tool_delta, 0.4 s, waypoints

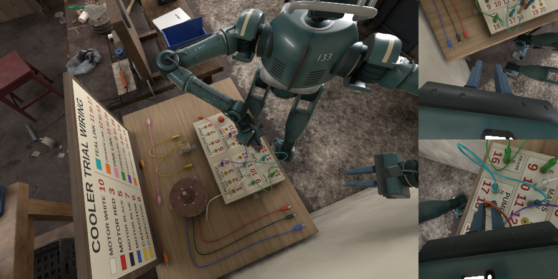R 148 756 297, 44 83 -35, -61 -1 -79, 12. L 395 618 130, -51 85 12, 22 0 97, 25. Base. Camera 1598, -7 91 41, 100 8 0

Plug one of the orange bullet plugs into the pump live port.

R494501509500500500488 L500500500 B500500500
